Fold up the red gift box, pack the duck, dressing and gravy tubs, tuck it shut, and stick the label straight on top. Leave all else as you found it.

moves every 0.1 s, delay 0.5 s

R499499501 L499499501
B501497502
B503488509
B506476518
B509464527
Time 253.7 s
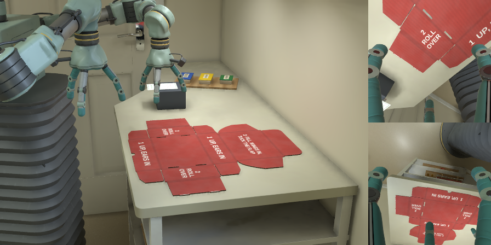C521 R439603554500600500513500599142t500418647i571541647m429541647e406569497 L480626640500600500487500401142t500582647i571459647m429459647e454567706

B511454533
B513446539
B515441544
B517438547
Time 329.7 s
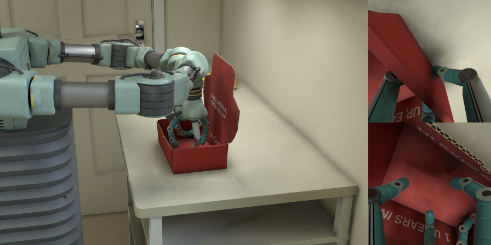C521 R504649585500600500475500597077t500453647i540523646m460523647e480588519 L502654619508600502475500597005t500512643i506493641m494492641e444600664

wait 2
R499481499t500492500i507504500m493504500
R497464498500499500500t500483500i514508500m485509500
R490453498500491500500t500481500i517510500m483510500
R479457498500483501500
R471468499501474501500 Li491511492
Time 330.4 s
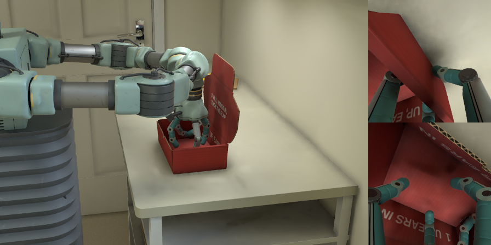C521 R505649585500600500475500597078t500453647i541523646m460523647e480588519 L502654619508600502475500597005t500512643i506493641m494492641e444600664

R465479499501470501500
R463486500501467501500
R463489502500467501500
R465492508500467501500
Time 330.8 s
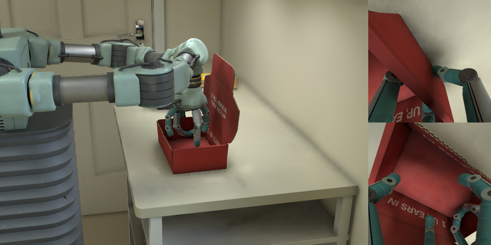C521 R502637584500600500467500594114t500434647i556532647m444532647e480579517 L502654619508600502475500597005t500512643i506493641m494492641e444600664

R466496514500467501500
R467498520500467501500
R468499522500467501500
R469499523501467501500
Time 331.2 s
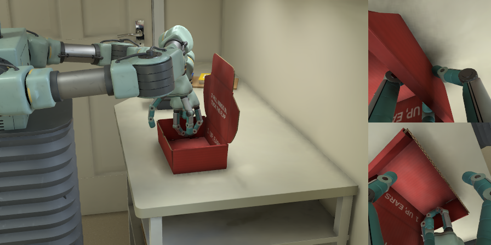C521 R488630585499600501430499572118t500433647i558534647m442534647e480574515 L502654619508600502475500597005t500512643i506493641m494492641e444600664

R469499522501467501500e496500526
R469499522501467501500e496502525
R469500523501467501500e494499529 Li492511493m512514489
R473503527501468501500e493501531
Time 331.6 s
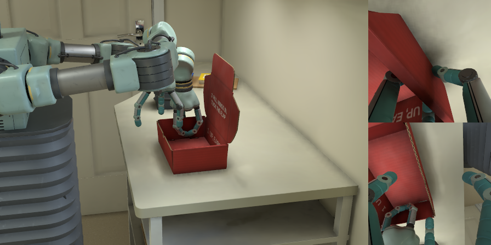C521 R478630591498600500410498543118t500433647i558534647m442534647e479572521 L502654619508600502475500597005t500512643i506493641m494492641e444600664

R480507530500471501500
R493510529500480501500
R503512524
R506508514
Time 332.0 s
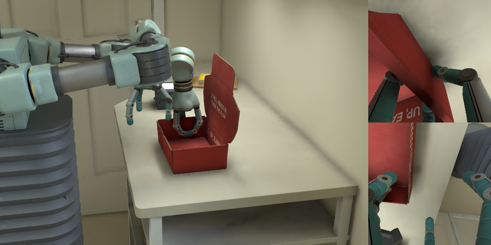C521 R468630599497600500400497504118t500433647i558534647m442534647e477571530 L502654619508600502475500597005t500512643i506493641m494492641e444600664

R504504505
hold
hold
hold
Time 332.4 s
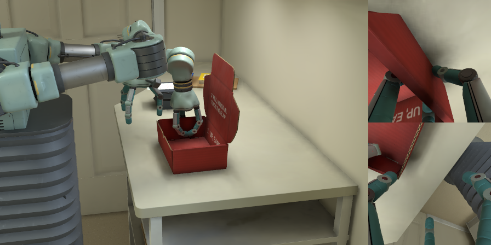C521 R464633609496600498403495477118t500433647i558534647m442534647e474572540 L502654619508600502475500597005t500512643i506493641m494492641e444601664

R500500502
R501501504501501500500
R501503504
R500505501
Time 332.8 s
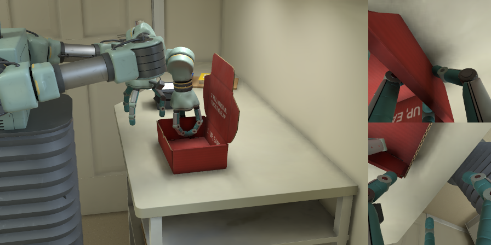C521 R465634611496600499403496476118t500433647i558534647m442534647e474573542 L502654619508600502475500597005t500512643i506493641m494492641e444601664

R500507500
R500508499
R501508499
R502510498
R502510498 L499500499500500500500
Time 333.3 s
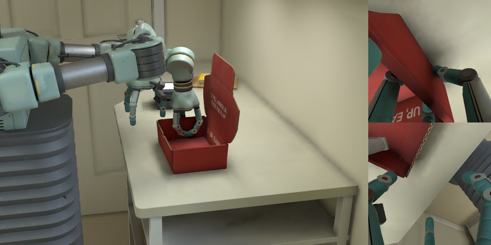C521 R466636612496600499403496477118t500433647i558534647m442534647e474574543 L502654619508600502475500597005t500512643i506493641m494492641e444601664

hold
Rt500499501
Rt500499501
hold
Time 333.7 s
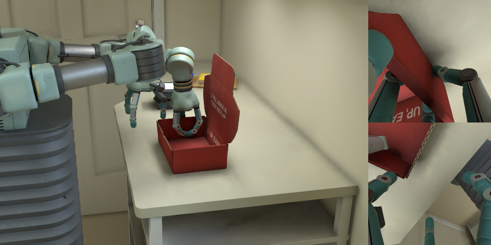C521 R466637613497600500403497477118t500433646i558534647m442534647e474575543 L502654619508600502475500597005t500512643i506493641m494492641e444601664

Rt500499500 Lt499487493i494510495m510513490
R501508497 Lt499490495i498508497m507512493
R502511497 Lt499492496i501507499m505510495
R502513497t500498501 Lt499493497i502506500m503509496
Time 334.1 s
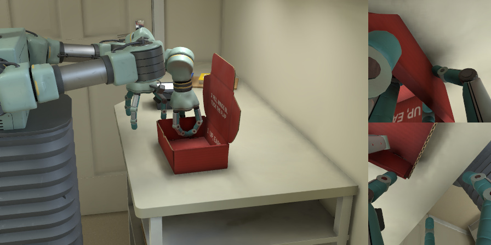C521 R466638613499600501403499476118t500433646i558534647m442534647e474575543 L501654619508600502475500597005t500512643i506493641m494492641e444601664

R502514497 Lt499494497i504504501m502508497
Lt499495497i505504501m501507497
Lt500496498i506503502m500506498
Rt500496501
Li503503501
Lt500495498i501504499m501507498
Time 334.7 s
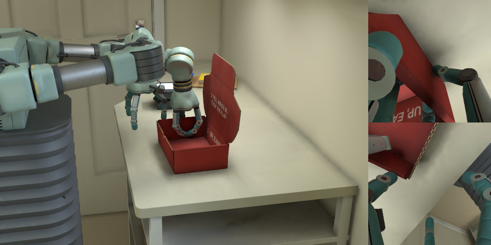C521 R466638613501600501403501476118t500434646i558534647m442534647e474575543 L501654619509600502475500597006t500513644i507493642m493493642e444601664

Rt500495500 Lt500493498i498505499m503508498
R502513497497501507500
Rt500494500
Lt500495498i501503500m501506498
Lt500497499i502502500m500504499
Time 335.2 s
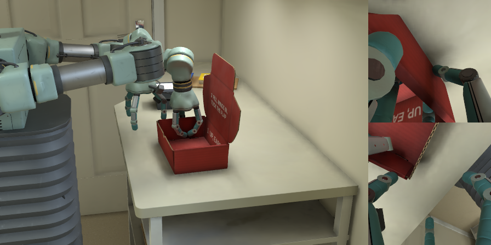C521 R467638613502600502403502477118t500434647i558534647m442534647e474575543 L501654619509600502475500597008t500513644i510492643m493492642e444601664

Rt500494500 L503501502498502501500t500499500i500501500m500501500
R503514496 L505501503497503503500t500501500i501500500m499500500
Rt500493500 L506500503495503504500t500502500i502499500m498499500
R503514497 L506496502495502505500t500504500i503499500m496499501
Rt500493500 L505484502494501505500t500505500i503499500m495499501
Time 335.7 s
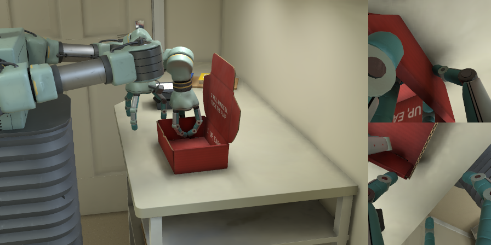C521 R466639613502600501403502477118t500434647i558534647m442534647e474575543 L501654619509600502475500597008t500513645i510492644m493492643e444601664

L504470501495500505500t500506501i506499501m490498503
Rt500492500 L502454502t500505501i508499502m488498503
L500448502t500504501i509499502m487499503
L498458508499500500500t500503501i508500502m489500502
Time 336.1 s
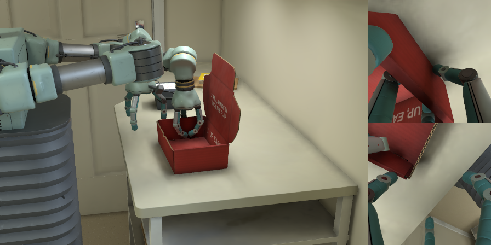C521 R466639613502600501403502477118t500434647i558534647m442534647e474575543 L502654620504600498478503597014t500516645i512490644m492490643e444600663

L497476512
Rt500492500 L498497511i500501500m501500500
Rt500492500 L500508506500500500500i497500500m504500500
L501514501e499512500
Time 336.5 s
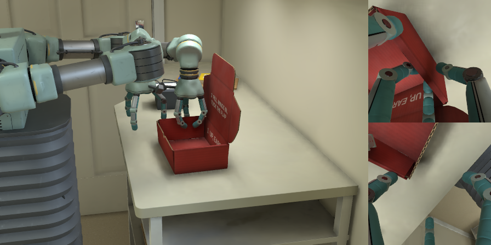C521 R466639614502600501403503477118t500434647i558534647m442534647e474575543 L503641620500600493478507597031t500522646i520487646m480487646e446592663

Rt500491499 L501514499m503501500e499514499
L500515499i498500500
L500517500i498500500
Lm503500500
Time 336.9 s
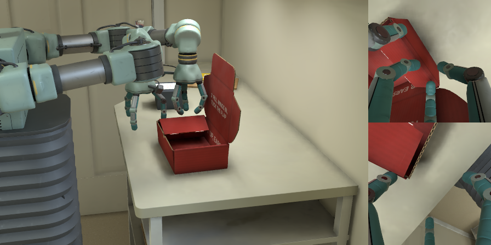C521 R466639614502600501403503477118t500433647i558534647m442534647e474575543 L502636624501600493478507597034t500524647i523488647m477488647e444589666

R504513497 Li497500500
R503507497 L500511501m504501500
R502500496 L500507501i497501500
R500493496 L500501501m503501501
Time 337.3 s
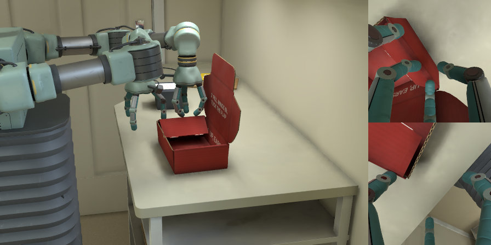C521 R466639613502600501403502477119t500432647i558534647m442534647e474575543 L502637623502600492478508597034t500524647i522488646m477488646e444591666

R498487496t500496500 L499496500m502502501
R496482496 L498489499i498501500
R494479496t500502500 L497485498
R494484497t500506500 L496486497i500500501m497501501
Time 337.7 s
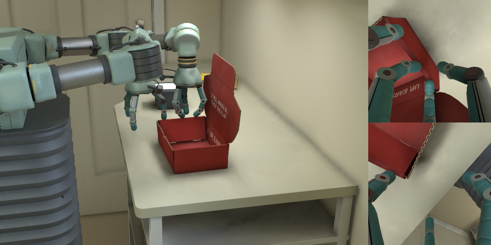C521 R466638613500600500403500476121t500429647i558534647m442534647e474575543 L503638623501600492478508597032t500524647i521487646m480487646e444591666

Rt500506500 L497491498i501500500m498500500
Lm498499500
Li501500500
hold
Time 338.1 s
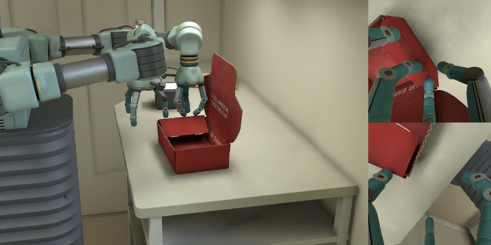C521 R466634612496600499403496477123t500426647i558534647m442534647e474572543 L503635624500600492478507597029t500524647i519488646m482489647e444589666

hold
hold
L499498497
hold
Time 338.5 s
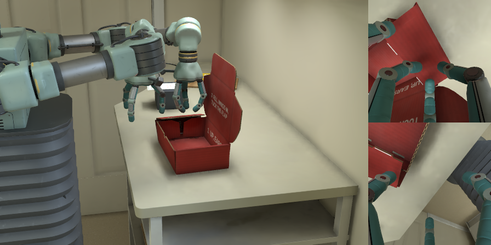C521 R465632612496600499403496478119t500432647i558534647m442534647e474571543 L503633624500600493478507597031t500524647i520488646m480488647e444588666

L499499497
L499499498
hold
hold
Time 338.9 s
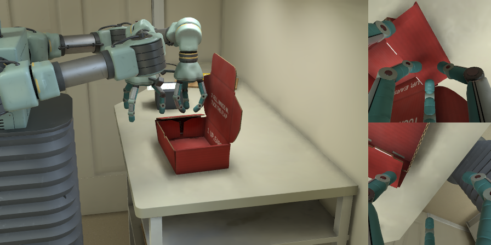C521 R465632612496600499403496478119t500432647i558534647m442534647e474571543 L503633624500600493478507597031t500524647i520488647m479488647e444588666

R503492488500502500500t500506500i494497500m505497500 L497499502497500499500t500506500i506497500m495497500
R508486477500505500500t500511500i490494500m509495500 L495499506494499498500t500515500i513493500m487493500
R517486469500515499500t500510500i490494500m509495500 L492499511490499497500t500518500i516491500m484491500
R523491469500524499500t500508500i490494500m509495500 L491499513487499496500
R528496472500531499500t500505500i491495500m510494500 L490500515486499496500
R529498474499534499500t500505500i496497500 L490500516485498496500
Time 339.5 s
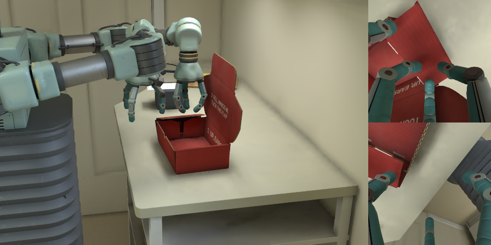C521 R465632612496600499403495478117t500433647i557533647m443533647e474571542 L503633623500600492478508597033t500525647i521488647m479488647e444588666

R529499475499534499500t500506500i496498500m504498500 L490500516485498496500
R529499476499534499500t500502500i499500500m500500499 L490500514485499495500
R529499476500534499500t500504500i488493499m510494499 L491501511485499495500
R528499476500534499500i499499500m501499500 L492503507485499496500
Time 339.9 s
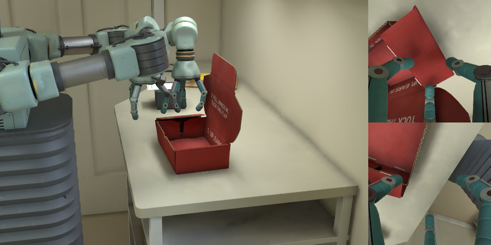C521 R471628602497600500400497497094t500444647i546527647m452528647e477569531 L501633627504598480477520595067t500542647i536480647m464480647e438594674

R529500476500535499500t500508499i492495499m508495499 L494505503485499496500
R529501478499534499500t500502500i504502500m497502500 L495506499485500496500
R530505484499534499500m497502500 L496506496485500496500
R531509491499534499500e501514501 L496506495485500496500
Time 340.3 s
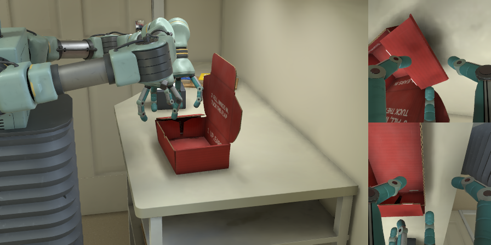C521 R482628594497600500407498538083t500449647i542524647m458524647e478570523 L498634632510592463477538590070t500543647i537479647m463479647e429601682

R532514497499534499500e501519509 L496507496485500496500
R531519500500533499500e501522512 L496507496485500496500
R523533500500525499500 L497507495485500496500
R514548499500515499500 L497507495486500496500
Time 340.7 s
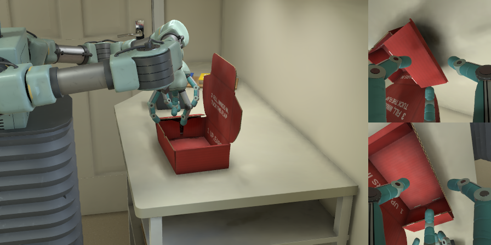C521 R492628586499600501431498572072t500454646i537521646m463521646e479572516 L496636633514584447479555581070t500543647i537479647m463479647e423609685

R505553499 L497506495487500496500
R501546499500502499500 L497504496490500497500
R499534499 L498502496493500498500
R498525499
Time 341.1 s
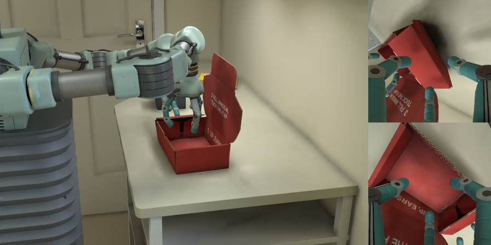C521 R505636586500600500469499595078t500453647i540523646m460523646e480579519 L495638631518570431482571568070t500543647i537479647m463479647e418618685

R498519499 L499499498
R498515499
R499514498i500501501
hold
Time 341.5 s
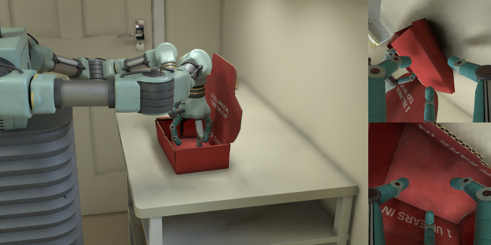C521 R506652585500600500474500597078t500453647i540523646m460523646e480590520 L495640630521560423485580558070t500543647i537479647m463479647e415624684

hold
Ri500502502m499502501
hold
hold
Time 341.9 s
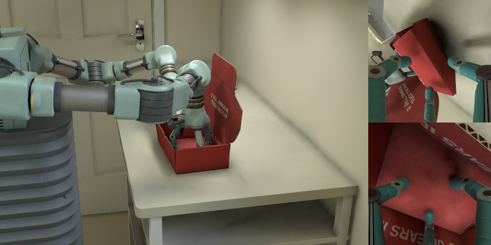C521 R506656586501600501474500597078t500453646i541523645m460523646e479593520 L494640630521558422485581557070t500543647i537479647m463479647e415624684

hold
Ri500503503m499502502
L501500500
Rm499503502
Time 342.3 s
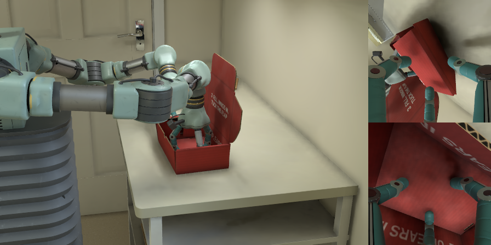C521 R506656586500600501475500597078t500453646i541522646m460523646e479593521 L494640630521559422485581557070t500543647i537479647m463479647e415624684

Rt500501501i500504502
Rm498503501 L501499499
R498514498
Rt500500501
Ri501504502 L502498494498500500500
L504495484495500499500
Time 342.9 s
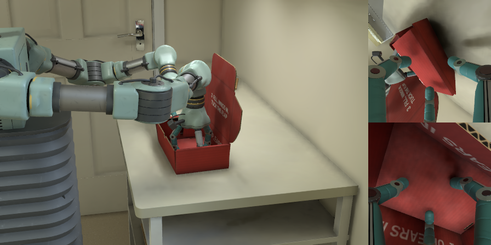C521 R506656586500600501475499597077t500453646i541522646m460523647e479593520 L494640630521559422485581557070t500543647i537479647m463479647e415624684

Rm497503501 L507493474499500500500
Ri501505502 L509490468509501502500
Rm497504501 L509492468521501506500
L507497472530500508500
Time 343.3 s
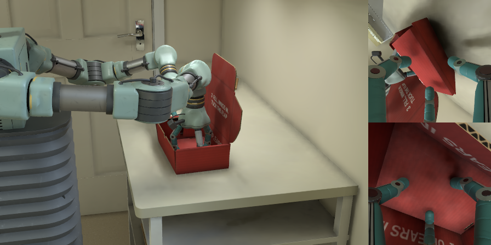C521 R506656586500600501475499597077t500453647i541523647m460523647e479593520 L495640629521558421485582556070t500543647i537479647m463479647e415624684

Rt500499500 L506504480532500508500
L504508487529500507500
L502512493522500506500
Rt500499500i501505502 L501514497514499504500
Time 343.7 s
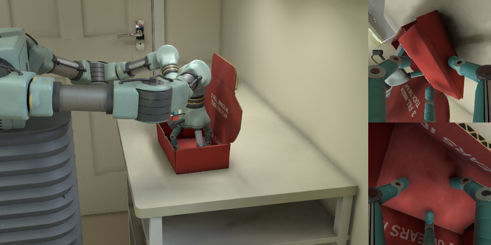C521 R506656586500600501475499597077t500453647i541523647m460523647e479593520 L497638619518568429483573566070t500543647i537479647m463479647e422622680

Rm496504501 L500515501509500503500
Rt500499500 L499515503506500502500
Ri502506502 L499513504505500501500
Ri502506501 L499511503
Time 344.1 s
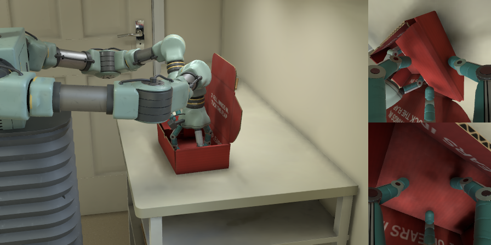C521 R506656586500600501474499597077t500453647i541523647m460523647e479593520 L499641615512587453478549585070t500543647i537479647m463479647e433610676

Li499505500m500505500
Rt500498500 Lm501506500
Li499507500m501507500
Li498508501m501508500
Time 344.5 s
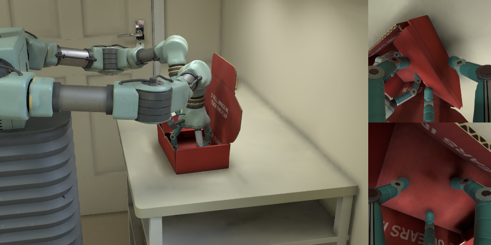C521 R506656585500600501474499597077t500454647i540523647m459524647e479593520 L498644616511591461477540589074t500543647i538474646m463474647e434608674

Rt500497500 L501510502504500502500t500491500i495509500m505508500
Ri503505501 L503513502509500502500t500488500i492510500m509509500
Ri503505501m496504500 L504517502514499502500t500488500i492510500
Ri503505502 L505520503517499503500t500487500m508510500
Ri504505502 L505523503518499503500t500501500m508511500
